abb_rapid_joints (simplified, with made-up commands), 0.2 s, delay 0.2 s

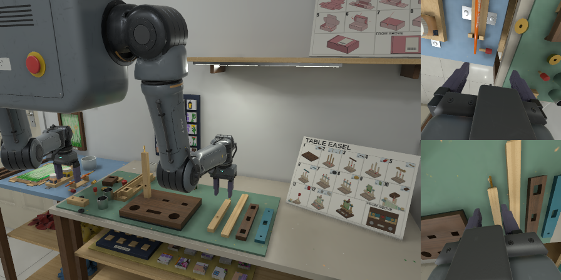R joints 6 1 5 84 -15 -87 10, 479 -260 77, 5 1 -100, 0 -100 -1, 46. L joints 1 1 31 88 -6 -90 -25, 387 449 68, 0 0 -100, 0 -100 0, 94. Torso joints 606. Base. Camera -499 -561 605, 90 33 -29, 34 -94 0
T_ROB_R: MoveAbsJ [6.4,0.6,4.6,83.8,-15.1,-87.2,10.4], v10, fine, tool0;
T_ROB_R: g_MoveTo 46.1;
T_ROB_L: MoveAbsJ [1.2,0.8,31.5,88.2,-6.0,-89.6,-25.5], v10, fine, tool0;
T_ROB_L: g_MoveTo 94.0;
Set_torso [605.5];
Set_base [0.0,0.0,0.0];

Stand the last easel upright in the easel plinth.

T_ROB_R: MoveAbsJ [9.7,1.1,5.4,79.2,-15.2,-88.8,9.5], v100, fine, tool0;
